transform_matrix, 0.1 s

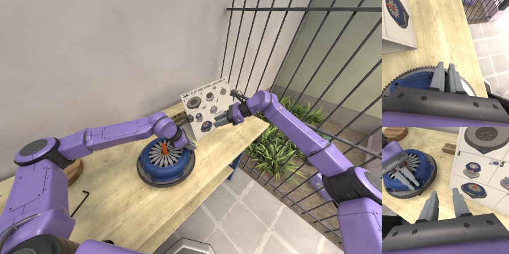R 616 -21 1029, 5 77 -64, 100 -6 0, 32. L 505 80 954, 29 -50 -82, -86 -51 0, 11. Base. Camera 132 16 1427, 72 14 -68, 19 -98 0
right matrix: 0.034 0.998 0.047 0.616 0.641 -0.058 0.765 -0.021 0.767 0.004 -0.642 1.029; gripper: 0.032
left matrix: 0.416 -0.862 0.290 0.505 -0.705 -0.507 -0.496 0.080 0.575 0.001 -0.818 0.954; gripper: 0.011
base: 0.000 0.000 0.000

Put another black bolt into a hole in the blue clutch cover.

right matrix: 0.034 0.998 0.047 0.615 0.641 -0.057 0.765 -0.021 0.767 0.004 -0.642 1.029
left matrix: 0.416 -0.861 0.292 0.505 -0.705 -0.508 -0.494 0.080 0.574 0.000 -0.819 0.946; gripper: 0.000
